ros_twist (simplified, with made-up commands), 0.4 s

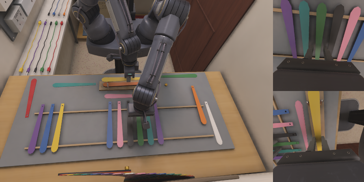R 383 8 907, 0 0 -100, -100 0 0, 19. L 592 48 863, 0 0 -100, 0 -100 0, 34. Base. Camera 857 -36 1552, -52 10 -85, 8 99 7

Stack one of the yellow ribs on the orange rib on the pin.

right_twist: {linear: {x: -0.001, y: 0.001, z: -0.031}, angular: {x: 0.00, y: 0.00, z: 0.00}}
right_gripper: {position: 0.013}
left_twist: {linear: {x: 0.000, y: -0.001, z: -0.023}, angular: {x: 0.00, y: 0.00, z: 0.00}}
left_gripper: {position: 0.034}
cmd_vel: {linear: {x: 0.000, y: 0.000}, angular: {z: 0.000}}
